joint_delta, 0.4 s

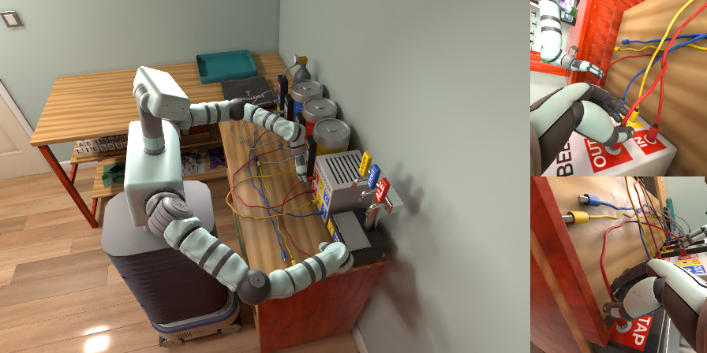R joints 58 63 -56 71 136 -71 -86, 570 -304 46, 37 2 -93, -22 97 -7, 14, tips 13 26 105, 20 53 105, 6 53 105. L joints 78 38 -61 78 112 -67 -44, 577 19 130, 37 -2 -93, 24 97 7, 16, tips 13 -25 104, 20 -54 106, 5 -53 105. Torso joints 237. Base. Camera 212 -847 1114, 15 67 -72, 97 -23 -1

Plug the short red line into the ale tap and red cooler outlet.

R498500500502499502500486t500508500i500491500m499492500 L500498500498499500500484t500495500i500509500m500509500 B500500500
